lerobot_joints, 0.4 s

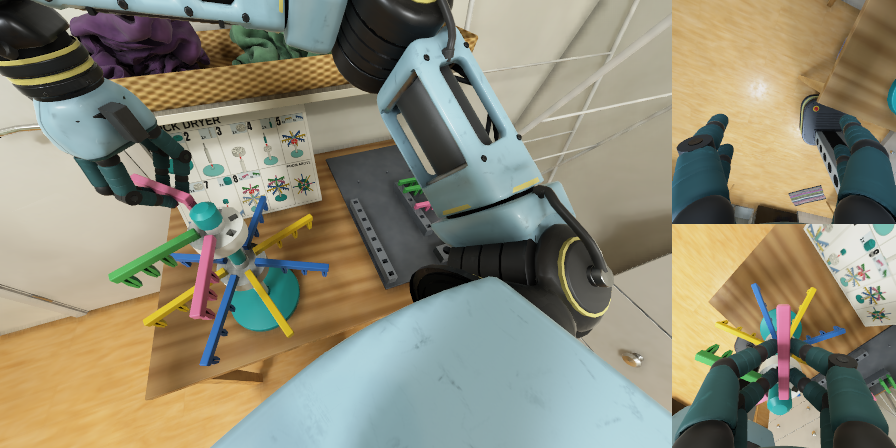R joints 121 11 -92 80 -61 100 -49, 430 9 347, 0 -2 -100, 49 -87 2, 6, tips 18 -11 130, 19 11 131, -19 10 131, -19 -11 130. L joints 23 102 -11 123 -74 94 -60, 353 379 236, 0 0 -100, 0 -100 0, 112, tips 19 66 131, 19 -66 131, -19 -66 131, -19 66 131. Torso joints 631. Base. Head -38 54. Camera 110 -42 571, 46 -36 -81, -62 -79 0
{"right_j1.pos": 120.8, "right_j2.pos": 11.3, "right_j3.pos": -92.2, "right_j4.pos": 80.3, "right_j5.pos": -61.2, "right_j6.pos": 99.8, "right_j7.pos": -48.7, "right_grip.pos": 5, "right_thumb_x.pos": 18.4, "right_thumb_y.pos": -11.0, "right_thumb_z.pos": 130.0, "right_index_x.pos": 18.6, "right_index_y.pos": 10.7, "right_index_z.pos": 130.7, "right_middle_x.pos": -18.6, "right_middle_y.pos": 10.5, "right_middle_z.pos": 130.7, "right_ring_x.pos": -18.6, "right_ring_y.pos": -11.3, "right_ring_z.pos": 130.3, "left_j1.pos": 23.0, "left_j2.pos": 101.7, "left_j3.pos": -10.8, "left_j4.pos": 122.9, "left_j5.pos": -74.1, "left_j6.pos": 94.5, "left_j7.pos": -59.8, "left_grip.pos": 100, "left_thumb_x.pos": 18.6, "left_thumb_y.pos": 66.1, "left_thumb_z.pos": 131.0, "left_index_x.pos": 18.6, "left_index_y.pos": -66.1, "left_index_z.pos": 131.0, "left_middle_x.pos": -18.6, "left_middle_y.pos": -66.1, "left_middle_z.pos": 131.0, "left_ring_x.pos": -18.6, "left_ring_y.pos": 66.1, "left_ring_z.pos": 131.0, "t1.pos": 630.8, "forward.pos": 0.0, "left.pos": 0.0, "turn_left.pos": 0.0, "pan.pos": -38.0, "tilt.pos": 54.0}

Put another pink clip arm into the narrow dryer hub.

{"right_j1.pos": 120.1, "right_j2.pos": 10.4, "right_j3.pos": -92.0, "right_j4.pos": 81.5, "right_j5.pos": -61.6, "right_j6.pos": 98.8, "right_j7.pos": -49.2, "right_grip.pos": 0, "right_thumb_x.pos": 18.4, "right_thumb_y.pos": 6.3, "right_thumb_z.pos": 121.1, "right_index_x.pos": 18.6, "right_index_y.pos": -17.7, "right_index_z.pos": 113.3, "right_middle_x.pos": -18.6, "right_middle_y.pos": -17.9, "right_middle_z.pos": 113.3, "right_ring_x.pos": -18.6, "right_ring_y.pos": 16.1, "right_ring_z.pos": 113.9, "left_j1.pos": 23.0, "left_j2.pos": 101.7, "left_j3.pos": -10.9, "left_j4.pos": 122.9, "left_j5.pos": -74.0, "left_j6.pos": 94.5, "left_j7.pos": -59.9, "left_grip.pos": 100, "left_thumb_x.pos": 18.6, "left_thumb_y.pos": 66.1, "left_thumb_z.pos": 131.0, "left_index_x.pos": 18.6, "left_index_y.pos": -66.1, "left_index_z.pos": 131.0, "left_middle_x.pos": -18.6, "left_middle_y.pos": -66.1, "left_middle_z.pos": 131.0, "left_ring_x.pos": -18.6, "left_ring_y.pos": 66.1, "left_ring_z.pos": 131.0, "t1.pos": 630.8, "forward.pos": 0.0, "left.pos": 0.1, "turn_left.pos": 0.0, "pan.pos": -37.9, "tilt.pos": 54.0}
